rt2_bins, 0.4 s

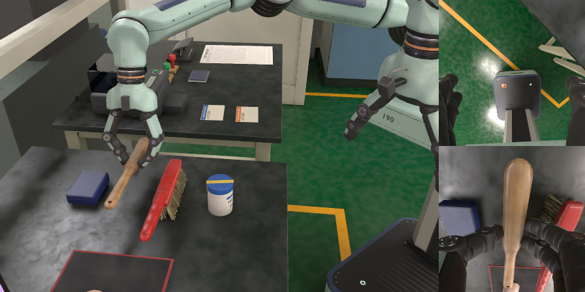R 793 -452 886, 20 19 -96, -70 71 0, 24, tips 0 -22 176, 15 24 178, -15 24 178. L 531 32 1046, 0 0 -100, 0 -100 0, 152, tips 0 92 177, 15 -91 178, -15 -91 178. Camera 1115 310 1442, -50 -67 -55, -79 61 -1

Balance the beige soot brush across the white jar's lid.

0 112 151 169 128 128 128 240 128 128 128 128 128 128 128 128 128 128 128 128 128 128 128 0 128 128 128 128 128 128 128 128 128
